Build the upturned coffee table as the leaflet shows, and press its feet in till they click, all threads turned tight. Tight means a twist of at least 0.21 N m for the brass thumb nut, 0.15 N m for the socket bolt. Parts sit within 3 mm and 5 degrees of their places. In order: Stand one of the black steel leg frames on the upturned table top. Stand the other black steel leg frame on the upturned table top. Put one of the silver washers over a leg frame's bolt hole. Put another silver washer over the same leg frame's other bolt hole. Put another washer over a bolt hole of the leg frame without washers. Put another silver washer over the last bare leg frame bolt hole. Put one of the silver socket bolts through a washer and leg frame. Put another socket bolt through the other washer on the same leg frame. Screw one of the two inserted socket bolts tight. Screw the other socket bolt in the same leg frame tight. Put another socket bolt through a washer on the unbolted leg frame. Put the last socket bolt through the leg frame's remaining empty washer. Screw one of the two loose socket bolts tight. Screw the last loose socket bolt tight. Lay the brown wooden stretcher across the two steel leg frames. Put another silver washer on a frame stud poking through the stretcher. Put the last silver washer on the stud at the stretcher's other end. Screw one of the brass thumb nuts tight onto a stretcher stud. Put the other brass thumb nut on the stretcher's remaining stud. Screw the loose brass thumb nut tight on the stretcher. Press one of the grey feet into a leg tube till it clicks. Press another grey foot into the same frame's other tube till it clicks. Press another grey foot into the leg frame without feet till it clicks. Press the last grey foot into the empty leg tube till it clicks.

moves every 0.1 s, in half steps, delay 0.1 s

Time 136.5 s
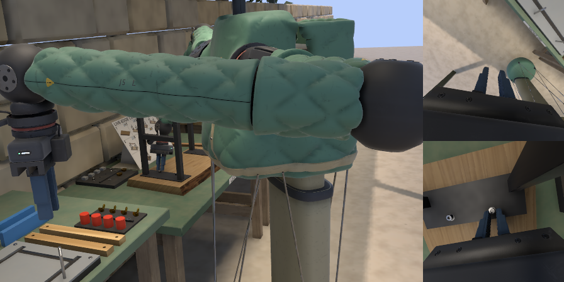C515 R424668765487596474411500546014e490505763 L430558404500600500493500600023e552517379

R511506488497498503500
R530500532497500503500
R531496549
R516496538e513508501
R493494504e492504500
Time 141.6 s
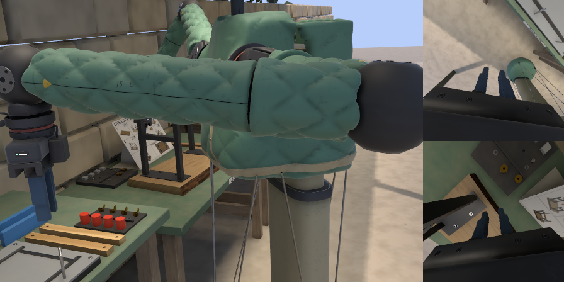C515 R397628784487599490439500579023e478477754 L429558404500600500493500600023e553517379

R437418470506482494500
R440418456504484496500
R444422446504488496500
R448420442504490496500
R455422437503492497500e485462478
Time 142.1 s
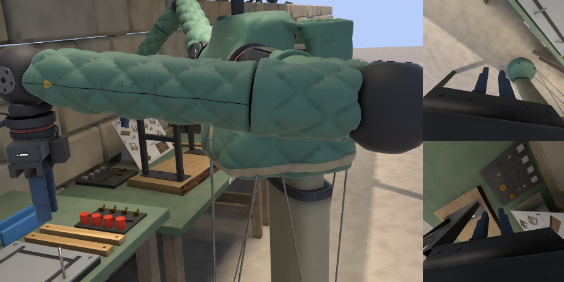C515 R381608773493600493428500570023e472465749 L429558404500600500493500600023e553517379

R458424434503492497500e488464478
R460424432503494497500e485464478
R462422430503496497500e482460475
R462424427501496499500
R462426427501496499500
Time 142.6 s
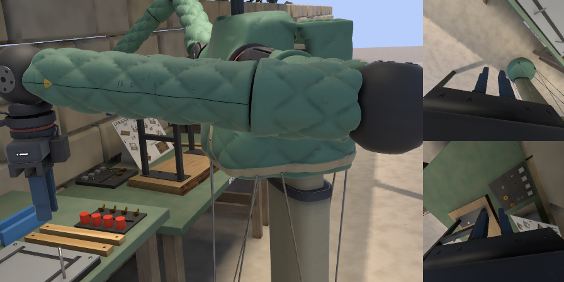C515 R371590756496600495425500566023e470456743 L429558404500600500493500600023e553517379

R463426429503496497500
R463424426
R466428426501498499500
R466426426501498499500
R466428423503498497500
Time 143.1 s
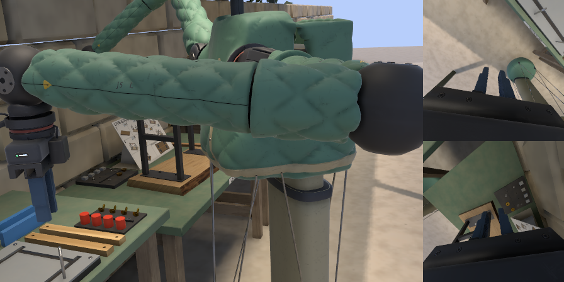C515 R360569735498600498423500564023e466443733 L429558404500600500493500600023e553517379

R467432427503498497500
R473450441e474484478
R481468457e479494488
R491486478500500500500e483502495
Re486504497
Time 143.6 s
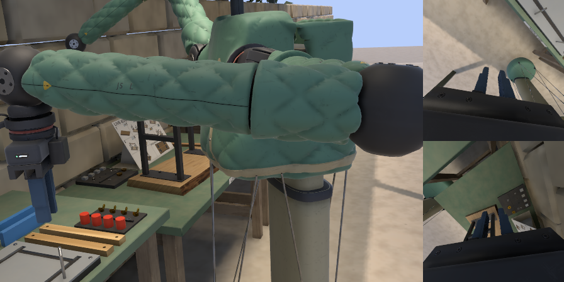C515 R353558721500600500423500563023e462438727 L429559404500600500493500600023e553517379

hold
hold
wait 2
R503498500
hold
hold
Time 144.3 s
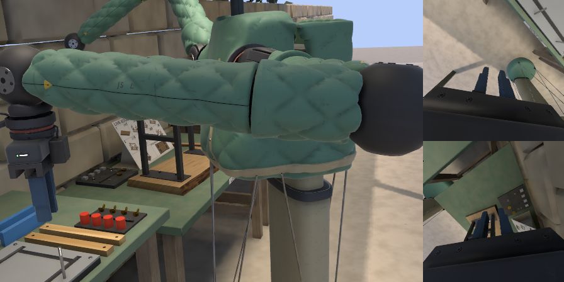C515 R353558721500600500423500563023e462438727 L429558404500600500493500600023e553517379

hold
B500499497
B500497491
B499494484
B499491477
B499489470
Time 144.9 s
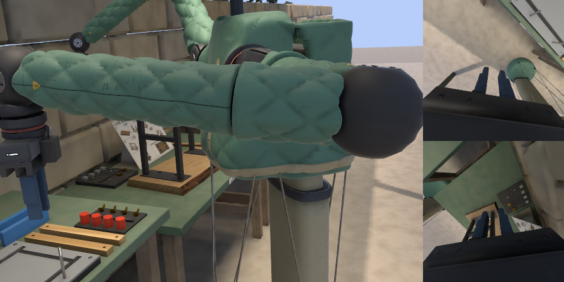C515 R359558730500600500425500567023e468438733 L422559410500600500498500600023e544517381

B499486463
B498484457
B498482452
B497480445
B497478441
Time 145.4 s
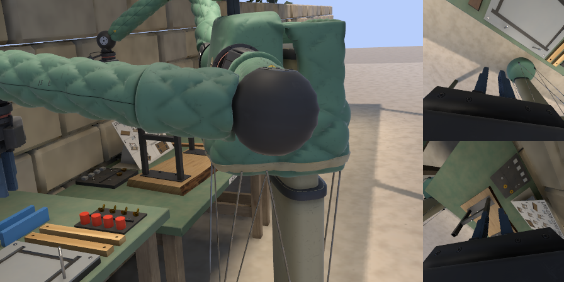C515 R381558761500600500436500577023e487438746 L398559435500600500512500599023e518517387

B496475434
B496474431
B496473427
B496472422
B496471421
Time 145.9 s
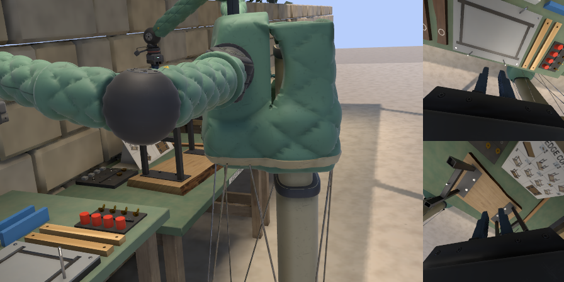C515 R438558811500600500460500592023e538438768 L363559494500600500539500592023e462517416

B495470418
B495469416
B495467412
B495467412
B495468413
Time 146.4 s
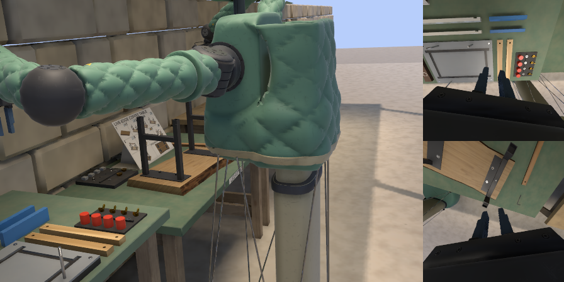C515 R514558845500600500490500599023e596438773 L344559567500600500566500575023e415517462

B495468414
B495469415
B495469415
B495470418
B495470418
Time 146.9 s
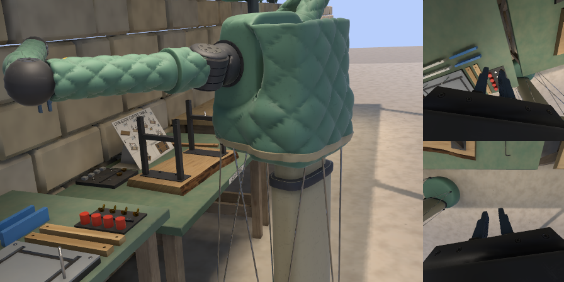C515 R597558854500600500521500598023e653438760 L349558642500600500586500551023e384517521

B495471423
B496473428
B496474430
B497476436
B497477438
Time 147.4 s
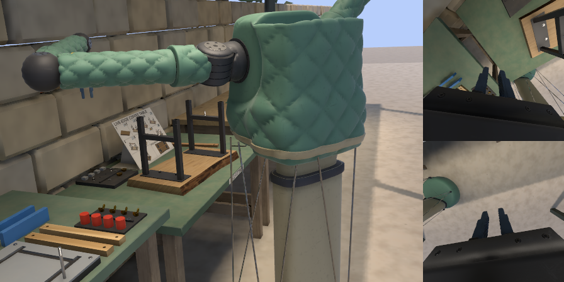C515 R667559842500600500546500589023e696438736 L372558702500600500596500527023e373517576

B497480445
B497482450
B498484457
B498486463
B499488469
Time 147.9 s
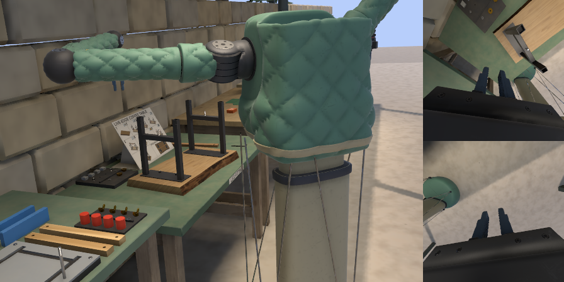C515 R710559823499600500561500579023e720438714 L396558737500600500600500510023e374517613

B499491476
B499494483
B500497490
hold
hold
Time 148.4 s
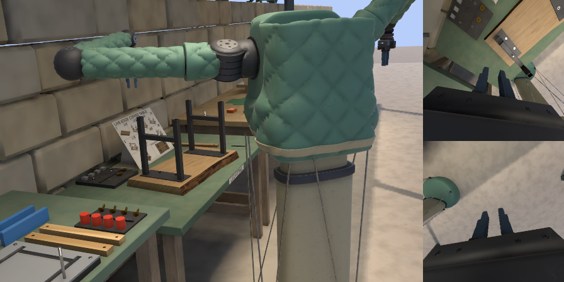C515 R723559816500600500565500576023e726438707 L404558748500600500600500504023e376517625

hold
hold
hold
L489512500
L472532506501502501500
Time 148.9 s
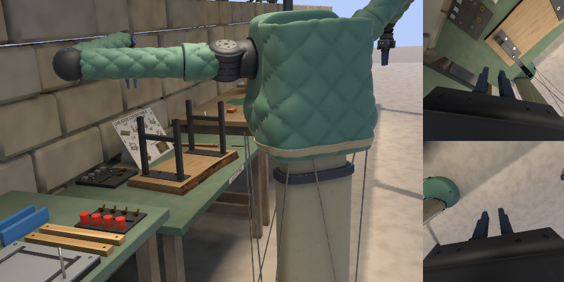C515 R723558816500600500565500576023e726438707 L403560748500600500600500504023e376518625

L456558511503504500500
L447576512503504500500
L441588513503504500500
L442588514503504500500
L442588514503504500500
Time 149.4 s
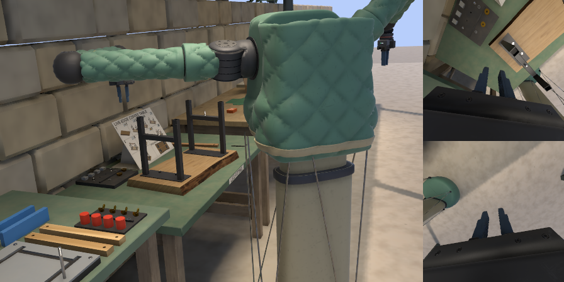C515 R723558816500600500565500576023e726438707 L390577751500600501600500501023e376520625

L442588514504506501500
L445590514
L445590514504504501500e498502531
L445590514504504501500e499504533
L445590514504504501500e495506537
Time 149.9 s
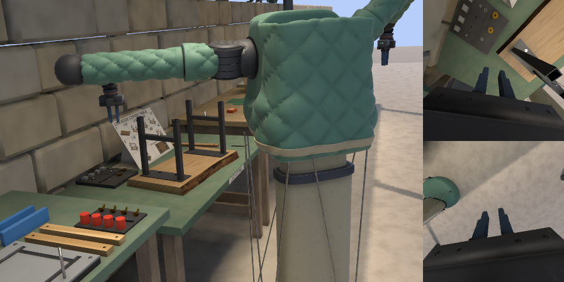C515 R723558816500600500565500576023e726437707 L374604756500600504600500496023e375523630

L445592514504504501500e497512541
L444588513506504500500e497510544
L447588512506502500500e500514547
L445588514506502500500e500516552
L444586515508502500500e500518558
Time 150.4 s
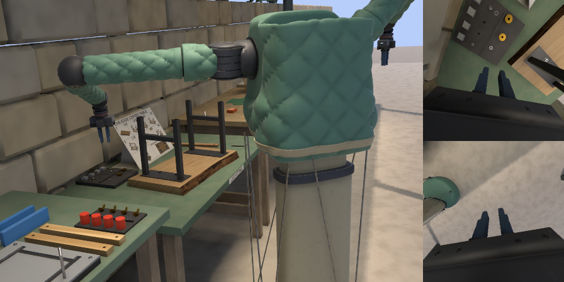C515 R723558816500600500565500576023e726438707 L359630760501600508600499493023e375526639

L442582517511502500500
L441582518511504500500
L441584521511506500500
L447588521510506501500
L455590518507506501500e511544569
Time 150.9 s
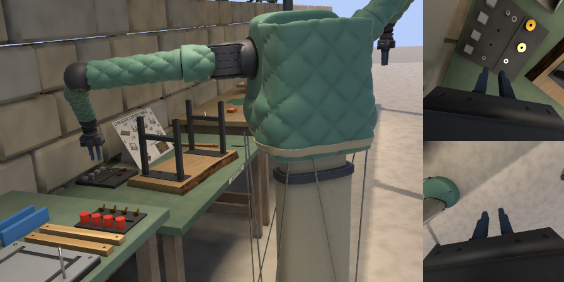C515 R723558816500600500565500576023e726438707 L343653765502599517599499489023e376534652

L472576512506504500500e511538561
L486558506
L497532500501500501500
L501506499
hold
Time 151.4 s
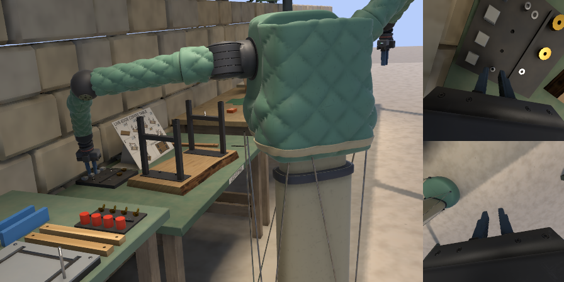C515 R723558816500600500565500576023e726438706 L338667767503598519599500487023e377540660

hold
hold
hold
L503498500
L503498503
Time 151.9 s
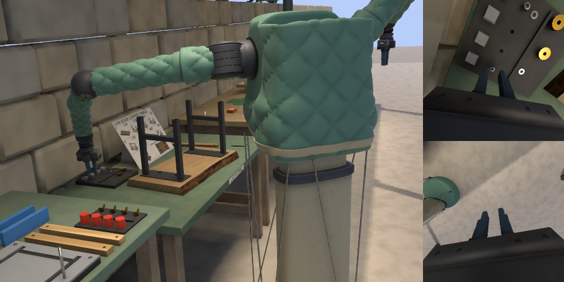C515 R723558816500600500565500576023e726438706 L339667767503598519599500487023e377540660

L503496503
hold
hold
hold
L498512496
L497526494
